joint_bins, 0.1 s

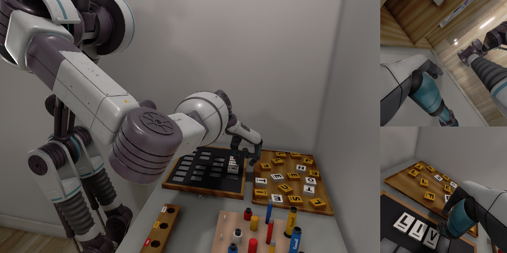R joints 75 27 -90 110 26 -79 87, 610 75 887, 0 7 -100, 100 4 0, 13, tips 21 35 153, 23 82 155, 9 54 92. L joints -31 6 0 140 0 -110 0, 61 233 768, -77 10 -63, -63 -2 78, 119, tips 21 14 152, 30 -130 154, 6 -130 154. Torso joints 542. Base. Camera 603 -848 1374, -20 91 -36, 98 22 1

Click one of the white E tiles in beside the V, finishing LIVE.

132 130 128 117 138 148 108 27 128 128 128 128 128 128 128 128 128 128 128 128 128 128 128 128 255 128 128 128 128 128 128 128 128 128 128 128 128 128
